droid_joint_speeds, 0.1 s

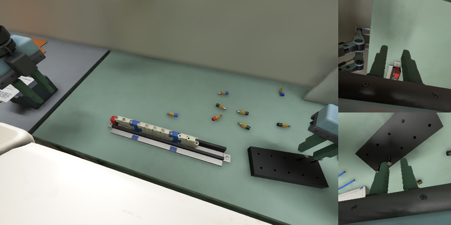R joints 119 61 -87 124 93 -93 83, 419 -270 89, 0 1 -100, 35 94 1, 22. L joints 114 89 -67 129 102 -104 -49, 340 409 156, 0 0 -100, 100 -1 0, 26. Torso joints 390. Base. Head 17 54. Camera 189 21 434, 56 17 -81, 30 -95 0

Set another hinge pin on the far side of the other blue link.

[-0.01, 0.03, 0.00, -0.01, 0.00, 0.00, -0.04, 0.80, 0.00, 0.00, 0.00, -0.01, 0.00, 0.00, -0.01, 0.76, 0.000, 0.000, 0.000, 0.00, 0.00, 0.00]
